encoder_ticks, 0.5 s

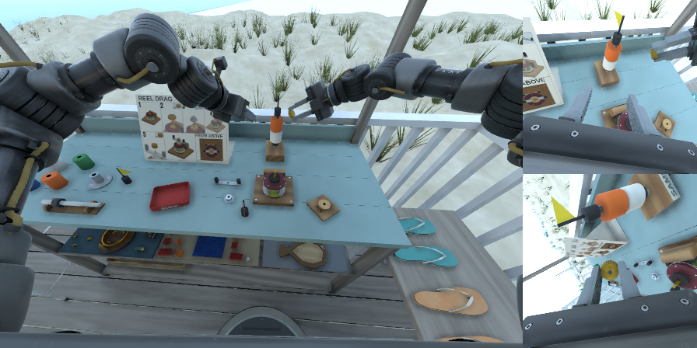R joints 110 29 -118 73 -17 33 -167, 724 -107 282, 31 75 -58, -35 -47 -81, 26. L joints 101 26 -76 103 -71 -21 -46, 643 64 313, 65 -40 -65, -51 -86 2, 54. Torso joints 719. Base. Camera 130 1 576, 70 1 -72, 2 -100 0
3300,2373,709,2876,1855,2418,151,26,3202,2343,1179,3217,1242,1810,1523,54,719,0,0,2048

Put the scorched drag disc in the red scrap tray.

3300,2372,709,2875,1855,2418,151,14,3228,2188,1017,3241,1242,1708,1784,57,719,0,0,2048
